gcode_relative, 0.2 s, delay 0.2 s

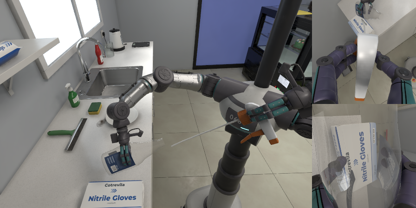R 483 -213 192, 26 48 -84, 60 60 53, 40, tips 0 -26 95, 8 24 97, -8 25 97. L 327 74 455, 39 -68 -63, -90 -14 -40, 17, tips 0 15 97, 8 -14 97, -8 -14 97. Camera 667 133 698, -56 -58 -59, -70 71 -5

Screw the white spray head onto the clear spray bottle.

T1 G91 G1 X6.8 Y6.4 Z3.7 A9.4 B0.6 C-11.3 S24.9
T2 G91 G1 X0.0 Y0.0 Z0.0 A0.0 B0.0 C0.0 S2.2
